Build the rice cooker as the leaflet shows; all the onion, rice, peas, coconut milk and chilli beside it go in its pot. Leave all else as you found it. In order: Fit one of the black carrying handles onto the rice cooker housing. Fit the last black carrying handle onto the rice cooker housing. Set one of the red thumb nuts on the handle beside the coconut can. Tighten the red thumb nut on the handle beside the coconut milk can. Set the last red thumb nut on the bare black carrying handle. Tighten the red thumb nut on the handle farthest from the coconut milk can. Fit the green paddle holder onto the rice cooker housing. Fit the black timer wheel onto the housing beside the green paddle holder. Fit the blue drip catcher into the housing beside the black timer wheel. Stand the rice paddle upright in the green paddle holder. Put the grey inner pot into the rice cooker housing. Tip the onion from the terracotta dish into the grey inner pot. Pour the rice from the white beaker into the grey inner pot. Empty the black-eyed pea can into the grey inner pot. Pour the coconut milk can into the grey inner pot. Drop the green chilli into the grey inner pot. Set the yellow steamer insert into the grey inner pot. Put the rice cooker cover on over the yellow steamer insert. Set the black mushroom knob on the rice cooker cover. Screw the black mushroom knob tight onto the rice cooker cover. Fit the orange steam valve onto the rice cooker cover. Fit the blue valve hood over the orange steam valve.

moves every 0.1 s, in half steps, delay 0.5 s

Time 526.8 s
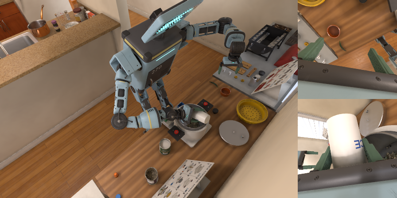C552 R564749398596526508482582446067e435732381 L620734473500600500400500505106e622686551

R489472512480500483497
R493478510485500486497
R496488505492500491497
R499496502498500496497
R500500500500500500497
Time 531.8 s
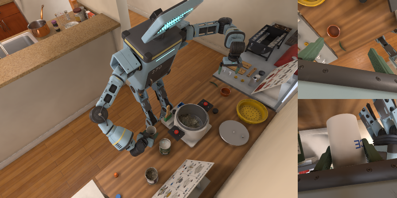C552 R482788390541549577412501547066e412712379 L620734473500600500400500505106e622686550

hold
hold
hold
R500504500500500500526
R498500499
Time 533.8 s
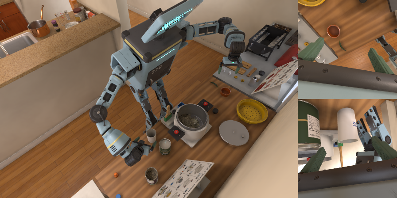C552 R474778369529562573405511529110e411706378 L620734473500600500400500505106e622686551

R513494460468428506500
R515494461470426510500e552486484
R513496460474426515500
R514496458480426520500
R513502460487428528500
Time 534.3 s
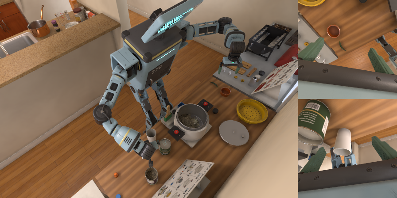C552 R478776358493589544411515456110e421701373 L620734473500600500400500505106e622686550

R514502458491430536500
R516504459494432541500e586502495
R516506459497434543500e583502500
R516506459499434544500e579506505
R517506460499434544500
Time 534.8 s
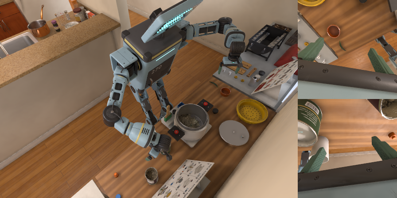C552 R482775347460591508461491409110e437700370 L620734473500600500400500505106e622686551

R520504460499434544500
R521506463499440542500
R518504466498448536500
R514504475498462526500
R508502486500476517500
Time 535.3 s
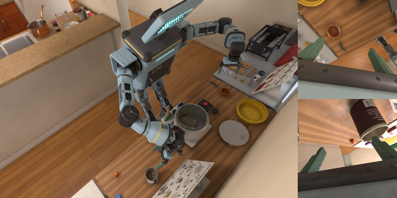C552 R486777337434571475521485403110e455701370 L620734473500600500400500505106e622686550

R505502494
hold
R500500500500500500500
hold
hold
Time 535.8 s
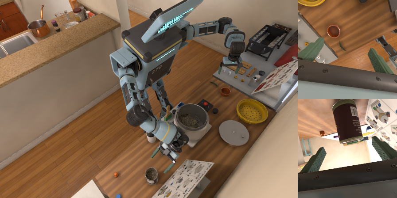C552 R490778329434549443565499424110e467703372 L620734473500600500400500505106e622686551

R497508498
R495518494
R490534487
R483546482e507524508
R477548477500498500500
R475540473
R469534471
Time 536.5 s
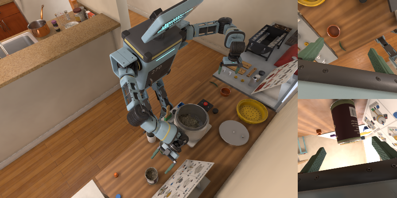C552 R491779328435548441567500426110e467704372 L620734473500600500400500505106e622686551

R466528469e476528502
R467524470
R471520475
R480514480
R485510486
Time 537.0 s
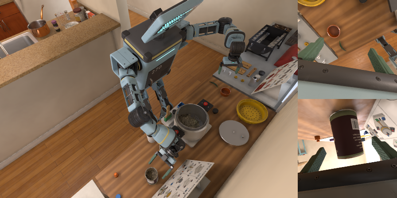C552 R486789323435547440568501427110e468710374 L620734473500600500400500505106e622686551

hold
R498500499
R500500500500500500494
R500500500
R502502501500500500494
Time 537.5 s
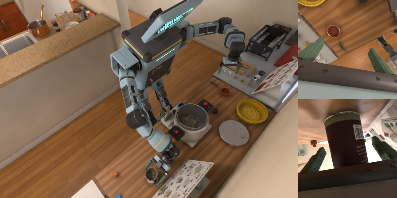C552 R477796315435547440568501427110e464716375 L620734473500600500400500505106e622686551

R502502501500500500494
R500500500500500500494
R500498500500500500494
R500500500500500500494
R500500500500500500494
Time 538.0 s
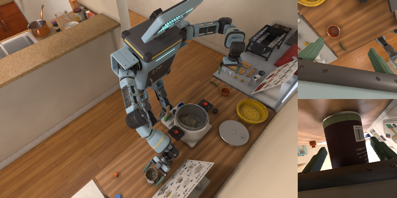C552 R476796315435547440568501427104e464716375 L620734473500600500400500505106e622686551

R500500500500500500494
R500500500498500499494
R500500500500500500494
R500500500500500500494
R500500500500500500494
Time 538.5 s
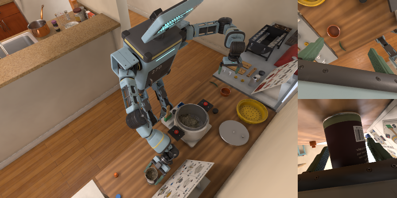C552 R477796315435547440568501427089e464716375 L620734473500600500400500505106e622686551

R500500500500500500494
hold
R500500500500500500494
hold
hold
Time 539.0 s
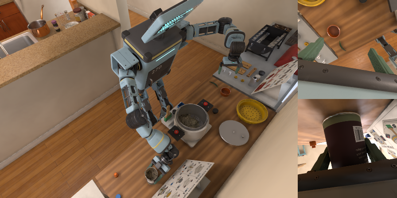C552 R477796315435547440568500427075e464716375 L620734473500600500400500505106e622686551

R500488500
R502474501
R506452505500506497500
R515438516500514490500
R539440535501530478500
R559452555503544470500e527474498
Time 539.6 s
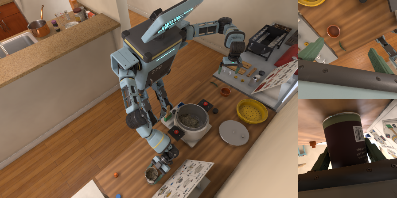C552 R477796315435547440568500427075e464716375 L620734473500600500400500505106e622686551

R576458568504554465500e540480503
R581458572502558464500e538484506
R583462573503558462500e534488505
R581460569503556462500e525486504
R582458570504558465500e526488505
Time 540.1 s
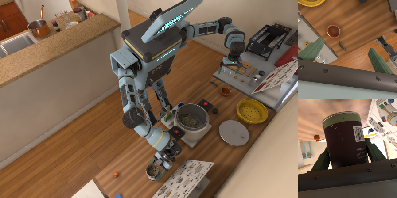C552 R481784319433553448559495419075e461708372 L619734473500600500400500505106e622686551

R585456570507560470500e531490509
R586458572510562477500e543486513
R587456574514566485500e552482517
R586452572517566490500e560486523
R584454571519566494500e558496526
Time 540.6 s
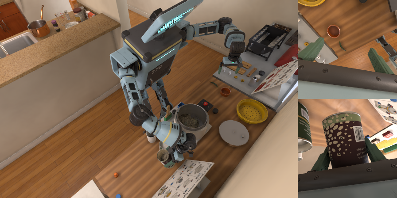C552 R504772339440579488502486401074e471703373 L620734473500600500400500505106e622686551

R585452570520566497500e552496527
R585456570521564498500e543500525
R586452568520564497500e526498515
R588452566520566497500e510500507
R586460568523566500500e503508502
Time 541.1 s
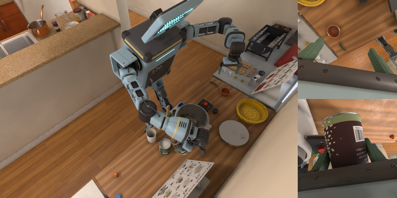C552 R527760358458586530443501418074e485700379 L620734473500600500400500505106e622686551

R588468566526564502500e503516502
R589486565531560509500e516526515
R586506565537554511500e525536524
R583522563538548503500
R577528554530542493500
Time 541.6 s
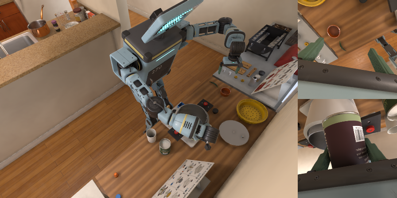C552 R551748377489577563407514467074e491701382 L620734473500600500400500505106e622686551

R553528533509526469500
R528520513487512448500
R509512502471506438500
R501508498469502439500
R498504499469500439500
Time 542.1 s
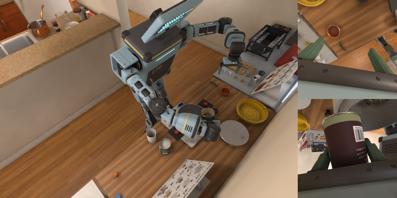C552 R574748394523555581403510521074e495711387 L620734473500600500400500505106e622686551

R496504502469500441500
R492500504469500441500
R490498503471498443500
R489498504473500449500
R488496506477500455500
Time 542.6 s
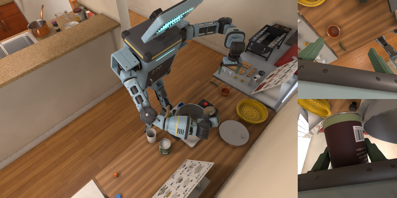C552 R580752396554547569421557523074e476724382 L620734473500600500400500505106e622686551

R487494508479500459500
R487494508482500461500e468534519
R486494509482500461500e470534520
R483490510481500463500
R483486510481500466500
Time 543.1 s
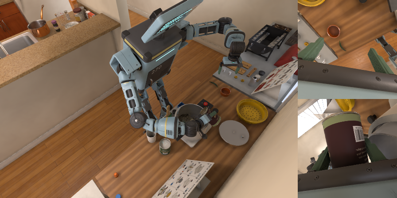C552 R578752397575532558460592501074e462737385 L620734473500600500400500505106e622686551

R483482510484500468500
R483480510485498471500
R483478510486498472500
R482474511486500472500
R480474513486500472500
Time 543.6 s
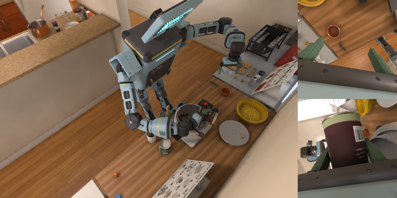C552 R574750399583515553494598483074e454746391 L620734473500600500400500505106e622686551

R480472510486500472500
R480470510486500472500
R479470512486500472500
R480470513486500472500
R483476510488500476500
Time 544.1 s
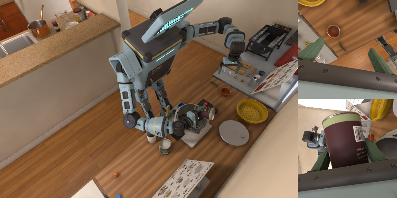C552 R569744402585500553519593469074e449752397 L620734473500600500400500505106e622686551

R487482508490500483500
R492490504496500492500
hold
hold
hold
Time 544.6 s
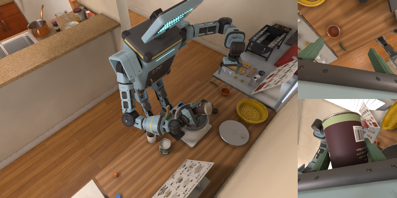C552 R564737404584487553540581458074e447756402 L620734473500600500400500505106e622686551

hold
hold
hold
hold
hold
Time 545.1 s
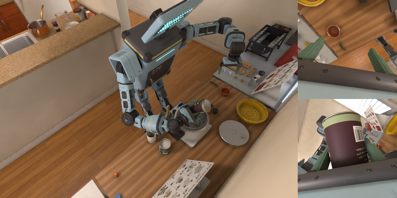C552 R562735405582483554546576454074e447758404 L620734473500600500400500505106e622686550

hold
R507506498504500505500
R512516494508500516500e500486483
R524530488515500529500e503476470
R533544483522500544500
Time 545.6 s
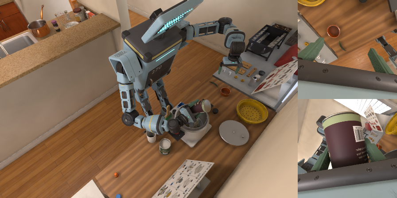C552 R562735405582483554546576455074e447758404 L620734473500600500400500505106e622686550

R541556479529498557500
R544558475533500565500
R543548477535500569500
R531530479531500569500
R506512469510498563500
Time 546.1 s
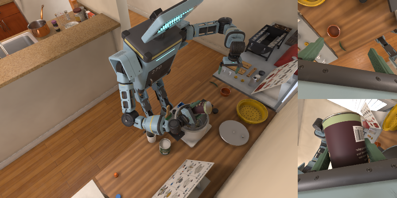C552 R566739404584491553533586462074e448753398 L620734473500600500400500505106e622686551

R475502453483496555500
R443500437454490541500
R419504428435482529500e462416451
R408518426433470525500e465428463
R407532427438462529500e479442474
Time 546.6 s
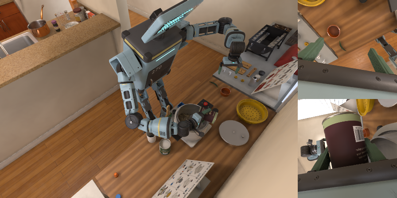C552 R575751398579525556477597490074e458737385 L620734473500600500400500505106e622686550

R409540428441456531500e490452483
R410540427443456532500e492458487
R410538424445456533500e490464490
R407540424445456536500e487472490
R407538424447454537500e486476492
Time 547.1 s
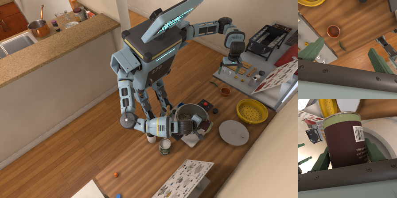C552 R560752382559568544454573449074e453720375 L619734473500600500400500505106e622686550

R411536425455454539500e491480496
R410536427465456546500
R409538428471456551500
R410540430478458556500
R412540431481460561500
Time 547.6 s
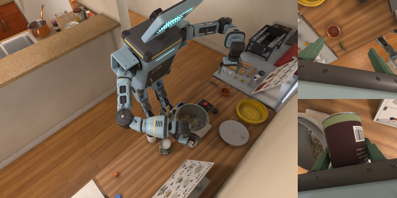C552 R535763362520597515470521407074e449709371 L620734473500600500400500505106e622686551

R412538431485460564500
R413536429485458564500e526506502
R413536429483458562500e522510504
R418534430484460561500
R427532437486464555500
